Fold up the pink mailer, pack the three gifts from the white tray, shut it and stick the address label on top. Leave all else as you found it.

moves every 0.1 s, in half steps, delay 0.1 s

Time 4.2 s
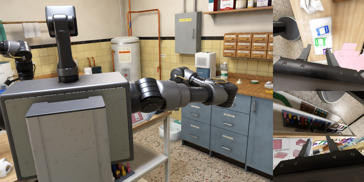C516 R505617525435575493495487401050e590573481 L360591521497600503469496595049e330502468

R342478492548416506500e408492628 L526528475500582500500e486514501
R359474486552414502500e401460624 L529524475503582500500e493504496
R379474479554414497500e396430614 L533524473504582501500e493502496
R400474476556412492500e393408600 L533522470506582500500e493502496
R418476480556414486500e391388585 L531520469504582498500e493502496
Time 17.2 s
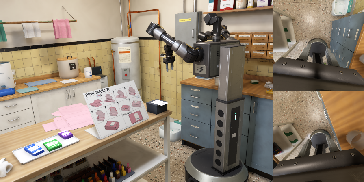C516 R649604825487599502585511551050e718520841 L573604781505599513586489550049e536506731

B536503543
B532502537
R503498497 L501498499 B526502528
B521501521
L506498500 B515501515
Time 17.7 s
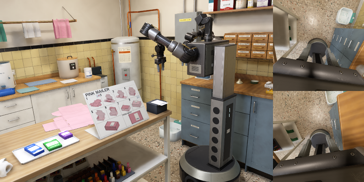C516 R619604836487599500576510564050e680520865 L552604780503599513576489564049e522506723

R506498500500502500500 L506498500 B510501509
B504501505
B504501502
B508501502
B516501501
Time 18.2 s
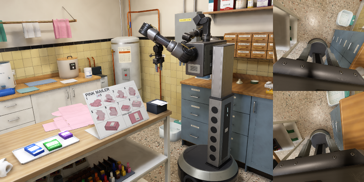C516 R615604838486599500575510565050e675520868 L549604780502599514575489565049e520506723

B524501498
B531500494
R496504504 B538500490
B544500490
B550499491
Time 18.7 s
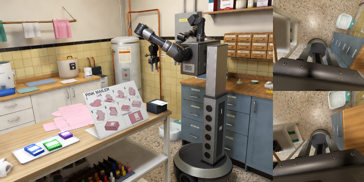C516 R603604848487599500574510566050e664520878 L538604790502599514574489566049e511506731

B555499491
B561499492
L497502503 B565498494
B568498494
B570498496
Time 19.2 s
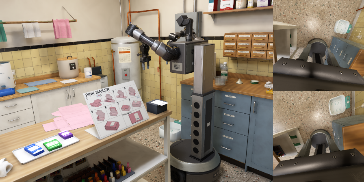C516 R583604872487599500575510565050e645520901 L518604815502599514575489566049e491506755

B572498498
B573498499
B573498501
B573498502
B572499503
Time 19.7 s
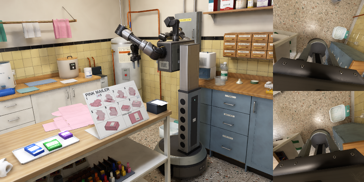C516 R559604902487599500576510565050e622520929 L493604845502599513575489565049e466506785

B569499503
B566499503
B562499502
B558499503
B552499503
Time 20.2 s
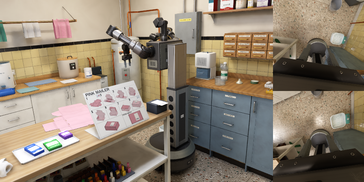C516 R535604929487599500575510565050e598520957 L469604872502599513575489565049e442506813

B547499503
B541499502
B535499502
B527500503
B520500503
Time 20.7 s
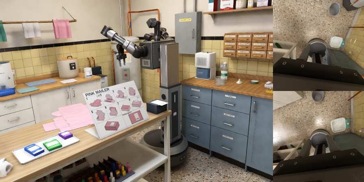C516 R520604946487599499575510565050e582520975 L455604889503599513575489565049e426506831

B512500502
B506500501
B506500505
B512500514
B522500528
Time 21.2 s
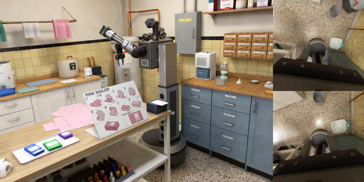C516 R514604949486599500574510567050e573520982 L450604891502599514574489567049e421506834

L492504503 B531501542
R489504503 B540502554
B547502563
R496498496500498500500 B553503570
R499498499 L500500497 B557504577
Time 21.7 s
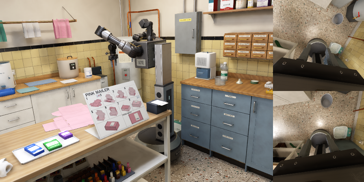C516 R477604954487599497559511580050e529520997 L425604884499599514559489580049e409506822

B559505580
B561505581
B561505580
R498500496 B559505577
L503498497 B556505574
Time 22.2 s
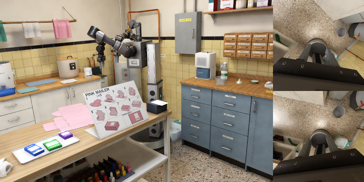C516 R422604947489599493533511594050e461520999 L393605865496599513533489594049e396506800

B552504566
R504498498 B546503557
B538503547
R506498503 B530502538
L504498501 B520502524
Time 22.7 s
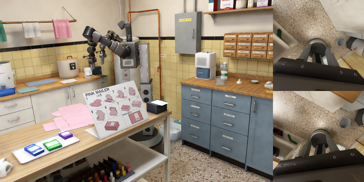C516 R386605932491599491513511599050e412520994 L375605845493599512513489598049e391506783

L506496503 B511501512
R507498504 L506496505
hold
hold
R500500500500502500500
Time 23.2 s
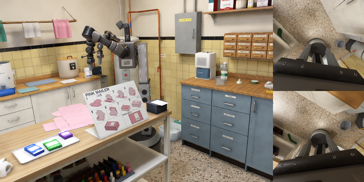C516 R384604931490599490511511599050e407520994 L373604844493599512512489599049e390506782

R497500497
hold
hold
hold
B500500500
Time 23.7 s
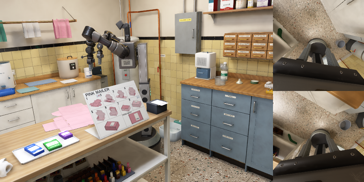C516 R383604930490599490512511599050e407520994 L373604844493599512511489599049e390506782

B503500502
B507500506
B512500509
B517500512
B522500516
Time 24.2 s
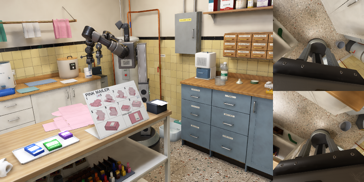C516 R379604928490599490509511599050e402520992 L371604841492599511509489599049e389506780

B527500519
B532500523
B537501528
B541501533
L498502496 B545501535
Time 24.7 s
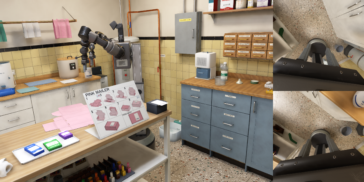C516 R355604917492599489499511599050e370520983 L356604830491599510498489599049e381506771

B549501539
R497500497 B553502544
R500500497 B557502548
B560503550
B563503552
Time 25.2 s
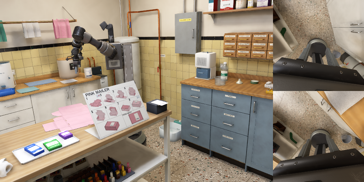C516 R321604896493599488482511598050e325520963 L337604810490599509482489598049e371506756

B565503553
B567503554
B570504558
B573504560
B573504559
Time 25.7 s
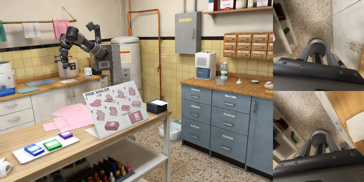C516 R284604861496599487462511592050e274520928 L317604781488599506462489592049e362506734

B576504561
R500500497 B575505562
B575505562
B576505561
B576505560
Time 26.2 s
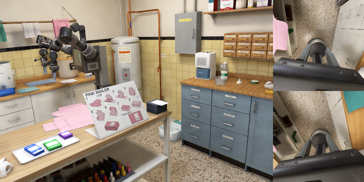C516 R255604819499599486444511582050e236520888 L304604747487599504444489582049e358506714

B576505561
B574504558
B574504558
B571504558
B569504557
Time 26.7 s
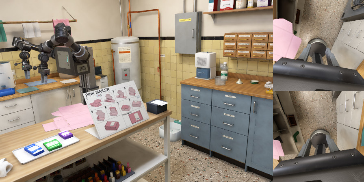C516 R232604762503599487425511566050e194520818 L298604705486599500425489565049e359506684

B567504554
B564504551
B562503548
B558503544
B555503542
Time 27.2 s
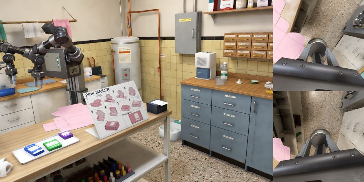C516 R225604715505599488414511550050e177520762 L301604672487599498414489549049e365506663

B552502540
B547502535
B543502533
B539502530
R500498503 B534501524
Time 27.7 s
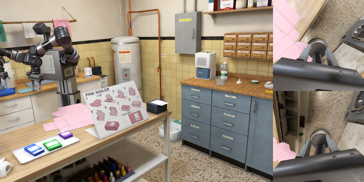C516 R226604683507599488408511538050e172520726 L307604650487599496408489537049e371506651

B530501520
B525501517
R499500504 L497498503 B520500513
B515500508
B510500507
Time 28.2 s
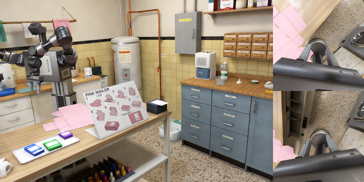C516 R228604664507599489405510531050e171520701 L311604637487599495405489530049e375506643

B505500505
B502500505
B501500511
R501498501 B501500521
B501500531
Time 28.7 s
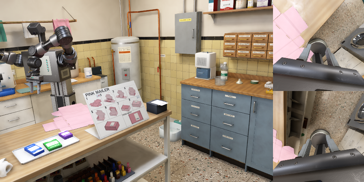C516 R230604660508599489404511527050e172520693 L314604636488599494404490527049e378506642

L504502498 B502500539
R504500498 B503500547
B503500554
L503498500 B503500560
B503500567
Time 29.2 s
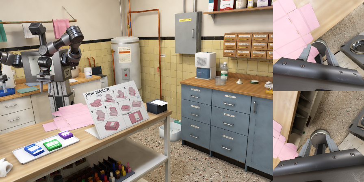C516 R249604647510599491401511510050e185520670 L335604639489599492401489509049e397506657

R503498500 B504501572
B504501576
B505501579
B505501582
B505501582
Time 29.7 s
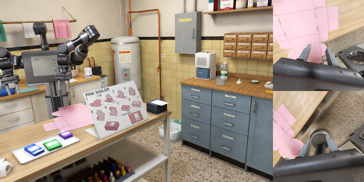C516 R281604634512599494402511481050e214520637 L367604651491599490402489481049e421506686

L500500503 B504501582
L500500503 B504501580
B504501579
B504501576
B504501572
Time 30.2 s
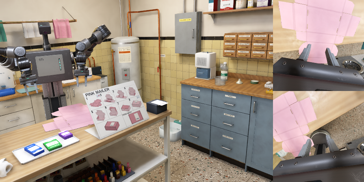C516 R317604631513599498412511453050e252520614 L394604672495599487412489453049e435506721

B503501565
B503501558
R497500500 B502501551
B502501544
L499500499 B502501535
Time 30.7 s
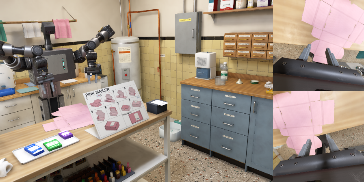C516 R340604635513599500423510437050e277520606 L408604690497599487423489437049e438506744

R497500500 B501501526
L498500496 B500501517
R496500499
hold
hold
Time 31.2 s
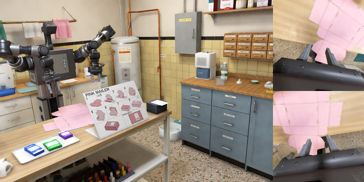C516 R348604637513599501427511432050e289520604 L411604697498599486428489432049e438506755

hold
R500500500
hold
hold
hold
B503500499
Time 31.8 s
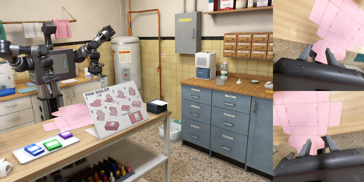C516 R348604637513599501427511432050e289520604 L411604697498599486428489432049e438506755

B513500497
B523500494
B524500488
B515499486
hold
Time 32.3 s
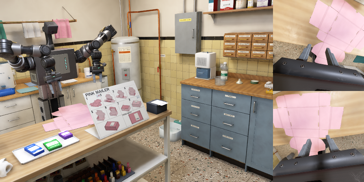C516 R354605631513599501427510432050e294520598 L418605690498599487428489432049e445506748

hold
hold
hold
hold
hold
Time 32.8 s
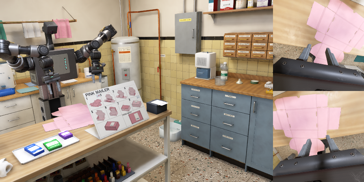C516 R351604631514599500426511433050e293520598 L416604690498599486427489433049e444506747

hold
hold
hold
hold
R493538507500506500500 L501540493500506500500 B500500500
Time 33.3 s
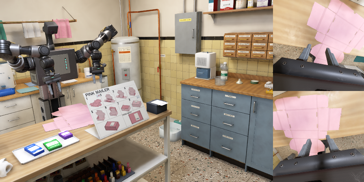C516 R352604630514599501426511433050e293520598 L416604689498599486427489433049e445506747

R481578515500512500500 L499580483500512500500
R467614521500516500500 L496614478500518500500
R464624524500518500500 L495624476500520500500
R462632530500520500500e539596487 L493634478500520500500e525616439
R465630530500518500500e538600491 L493632480500518500500
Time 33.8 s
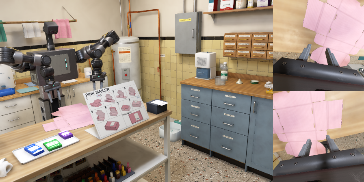C516 R346627635513599499419510442050e300538594 L416627685496599487419490442049e450526733

R474620522500514500500 L495622487500514500500
R484602512500508500500 L497602492499508499500e516604482
R490564505 L498564496e514580496
R496526502
hold
